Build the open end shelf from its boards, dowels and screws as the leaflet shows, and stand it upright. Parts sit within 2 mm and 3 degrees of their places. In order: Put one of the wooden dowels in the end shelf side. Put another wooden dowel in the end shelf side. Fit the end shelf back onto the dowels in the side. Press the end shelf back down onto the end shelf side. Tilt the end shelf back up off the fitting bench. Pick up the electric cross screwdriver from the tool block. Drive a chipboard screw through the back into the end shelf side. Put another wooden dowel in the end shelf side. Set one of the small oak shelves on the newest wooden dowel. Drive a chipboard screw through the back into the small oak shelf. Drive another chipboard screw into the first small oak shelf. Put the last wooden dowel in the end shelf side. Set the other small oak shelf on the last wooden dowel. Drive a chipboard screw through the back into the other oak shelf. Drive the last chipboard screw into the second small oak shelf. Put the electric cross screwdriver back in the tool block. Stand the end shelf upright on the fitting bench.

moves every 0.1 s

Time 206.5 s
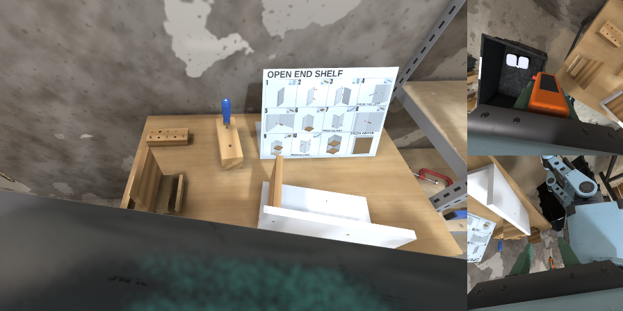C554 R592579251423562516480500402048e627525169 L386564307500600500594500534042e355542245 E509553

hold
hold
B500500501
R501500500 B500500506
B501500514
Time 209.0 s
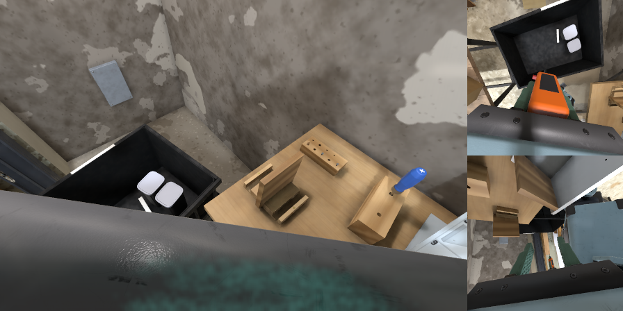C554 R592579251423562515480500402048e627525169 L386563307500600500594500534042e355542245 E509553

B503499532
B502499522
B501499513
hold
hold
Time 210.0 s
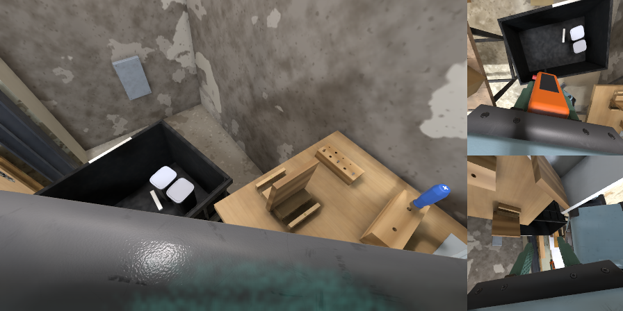C554 R592582257427567514482501402048e629525172 L386563307500600500594500534042e355542246 E509553

R495525549499496486500
R495524549499497486500
R495524548500498486500
R495524547501497486500
R496524548500497486500
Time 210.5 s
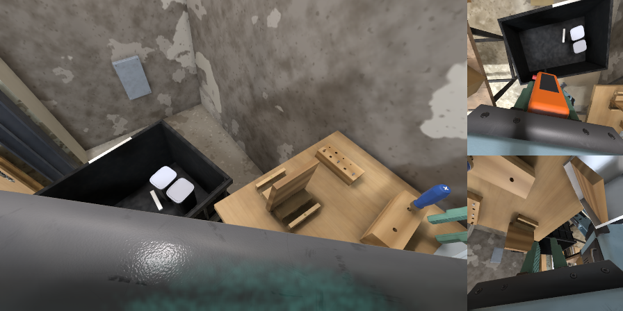C554 R589595283445583509489503401022e644537203 L386563307500600500594500534042e355542245 E509553

R496524549500497485500
R496524549500497485500
R496523548500497485500e494532561
R496523548500498485500e489526559
R496523548500497485500
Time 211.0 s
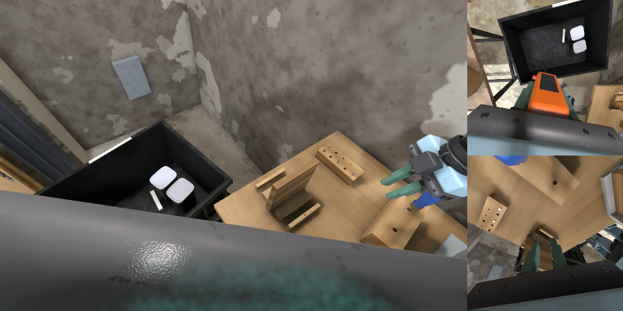C554 R587608308468595505495504400022e644555236 L386563307500600500594500534042e355542245 E509553

R496523548500497486500
R497523548500497485500
R497523548500497485500
R496522547500496485500
R497522547500496485500
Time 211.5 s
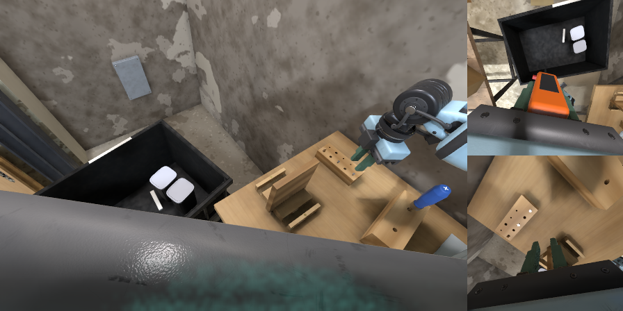C554 R585620334493600503503503400022e630564264 L386563307500600500594500534042e355542245 E509553

R497522548500497485500
R497521548500497485500
R497520547500497486500
R497519545500497486500
R498519542500497487500
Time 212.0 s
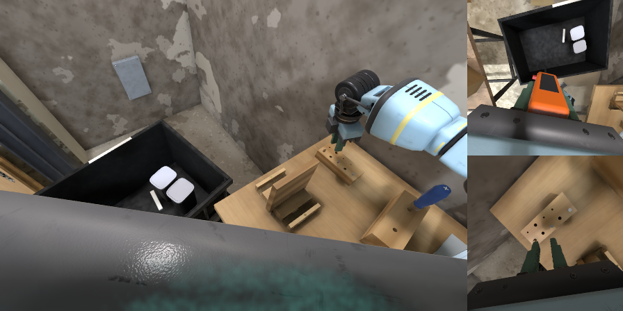C554 R583631359518598502509500400022e606567287 L386563307500600500594500534042e355542245 E509553

R499512530500497491500
R500505513
R502501502501500498500
R502500499
hold
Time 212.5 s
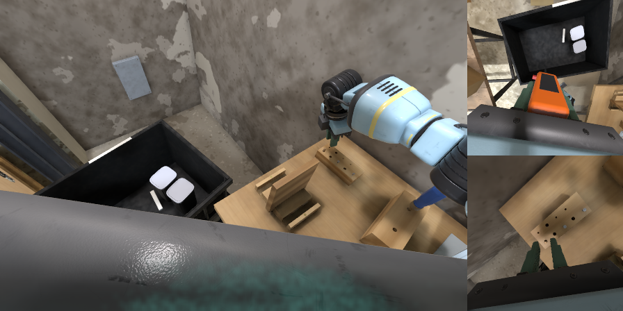C554 R583633365524597503510500401022e595567293 L386563307500600500594500534042e355542245 E509553

R498508501
R496521501
R496525500
R498519500
R499514500
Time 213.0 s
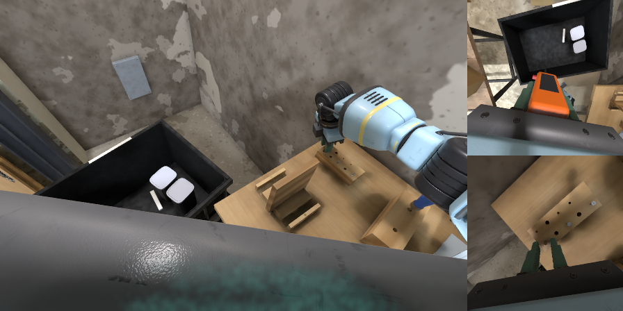C554 R581642365524597503510500401022e592570293 L386563307500600500594500534042e355542245 E509553

R501514499
R500509500
R500503500
hold
R501501500500500500478
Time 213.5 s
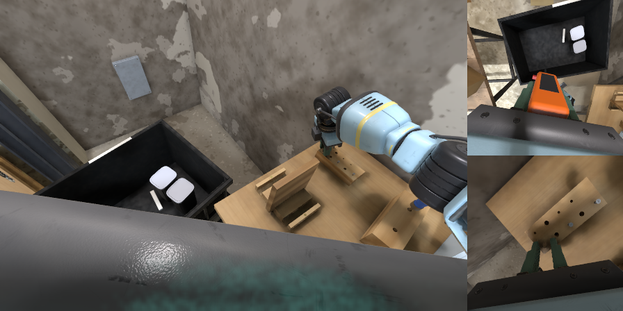C554 R581646365524597503510500401021e590572293 L386563307500600500594500534042e355542245 E509553

R500500500
hold
hold
R500500500
hold
hold
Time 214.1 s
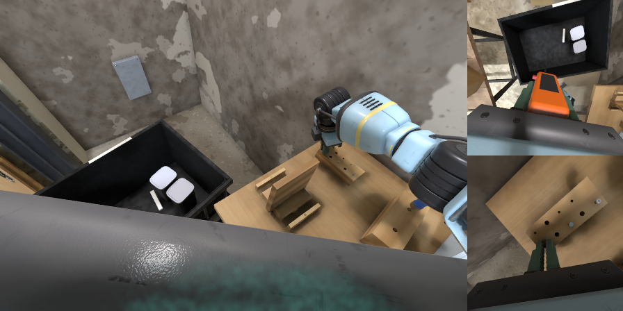C554 R581646365524597503510500401006e590572293 L386563307500600500594500534042e355542245 E509553

R500492500
R500484500
R500475501
R500472500
R501480500
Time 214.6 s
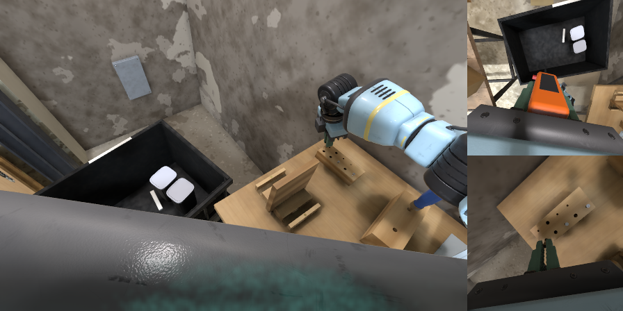C554 R581635365524597503510501401006e594568293 L386563307500600500594500534042e355542245 E509553

hold
hold
hold
B499500499
B494504490
B484510475
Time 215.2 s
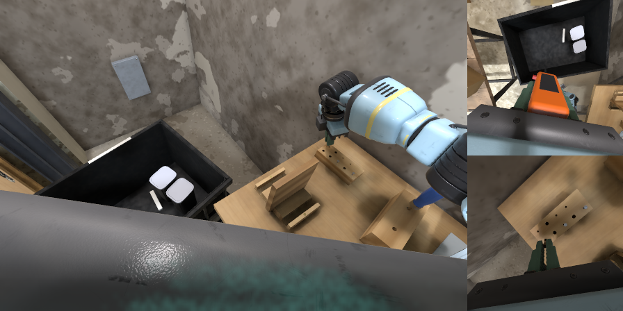C554 R581635365524597502510500401006e594567292 L386563307500600500594500534042e355542245 E509553

B472517457
B463522444
R498497497 B459526436
B458527435
B461525439
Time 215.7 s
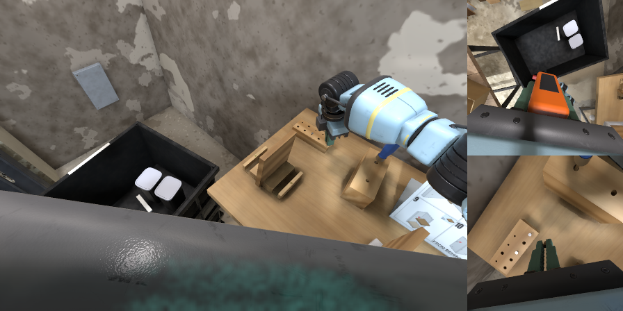C554 R581634365524597503510500401006e594567293 L386563307500600500594500534042e355542246 E509553

B467521448
B476515461
B486508478
hold
hold
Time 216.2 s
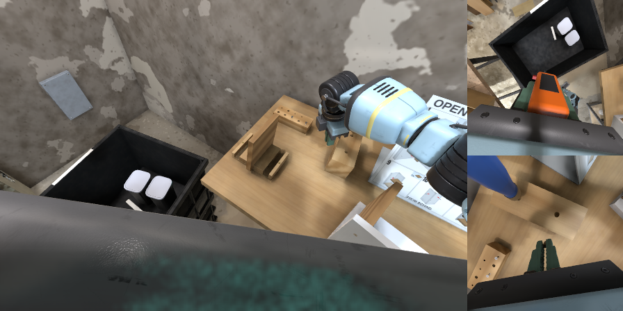C554 R581634365524597503510501401006e595567293 L386564307500600500594500534042e355542246 E509553

hold
hold
hold
hold
hold
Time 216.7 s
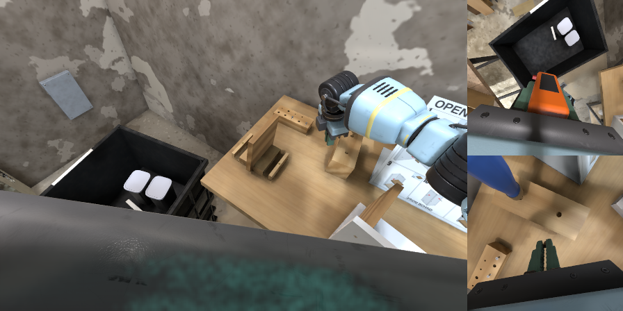C554 R581634365524597503510500401006e595567293 L386563307500600500594500534042e355542245 E509553

hold
R504491491500508500500
R507481482500515500500
R508477479500518500500
R508479478500519500500
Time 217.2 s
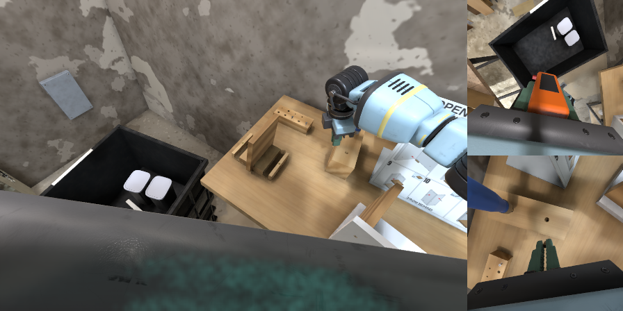C554 R584628359524597499493500400006e601565290 L386563307500600500594500534042e355542245 E509553

R508479479500519500500
R508479479500519500500
R508479479499519500500
R508479479499518500500
R508479479500518500500
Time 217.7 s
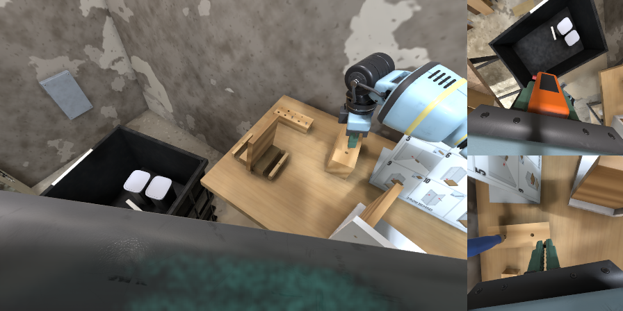C554 R588617348522597490458500409006e611562285 L386564307500600500594500534042e355542245 E509553

R508478479500518500500e518485490
R508479479500518500500e518478490
R508481479500519500500e518476489
R508485477499519500500e518480487
R509488476499518501500e518483485
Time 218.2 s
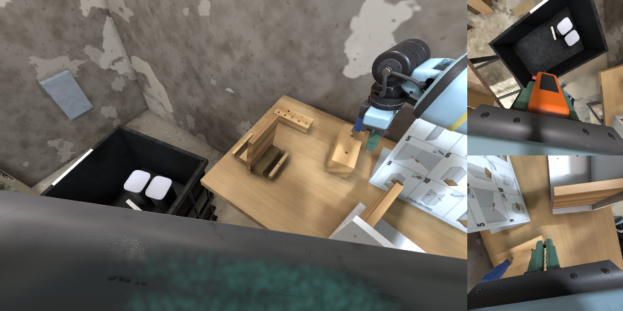C554 R592606336518597483430501429006e621552279 L386564307500600500594500534042e355542245 E509553

R510491475500518501500e519486482
R510494473500519500500e519492480
R510498472500519500500
R510499472500518500500
R510500472500518500500
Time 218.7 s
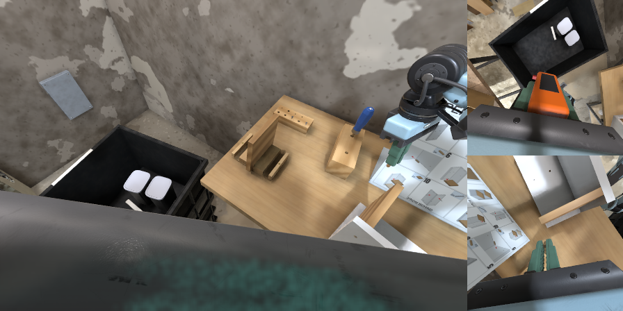C554 R597604323511597479411501454006e631548267 L386563307500600500594500534042e355542245 E509553

R510500471499518500500
R511500471499518500500
R511500471500518500500
R511501472500519500500
R510501472500519501500
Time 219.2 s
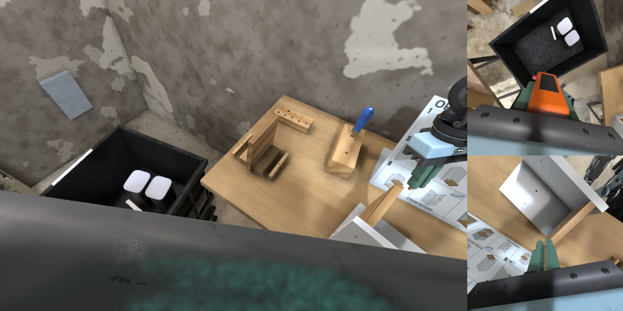C554 R603604306503597476400501490006e640549252 L386563307500600500594500534042e355542245 E509553

R510503473500518501500
R510505473500518500500
R510508474500518500500
R510510474500518500500
R509512475500518500500
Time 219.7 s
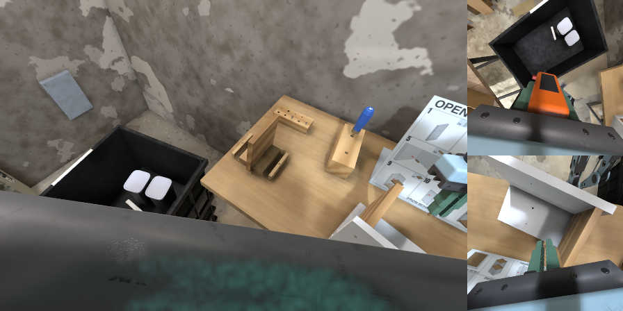C554 R608607291494597477403500525006e645548235 L386563307500600500594500534042e355542245 E509553

R509513476500518500500
R509514476499518500500
R509515476500518500500
R509515476500519500500
R510515476500518500500
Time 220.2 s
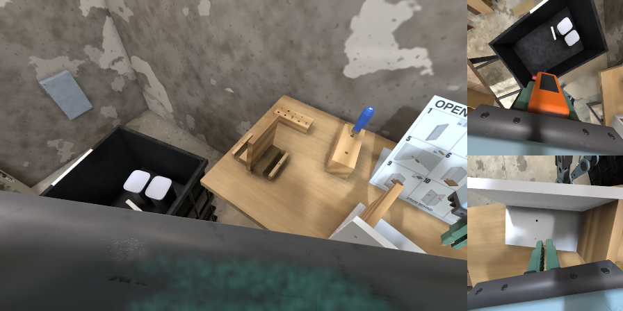C554 R612615278486597480417500557006e646546218 L386563307500600500594500534042e355542245 E509553

R508516477500516500500
R506518479500515500500
R503521483500512500500
R501524486500508500500
R498527489500505500500
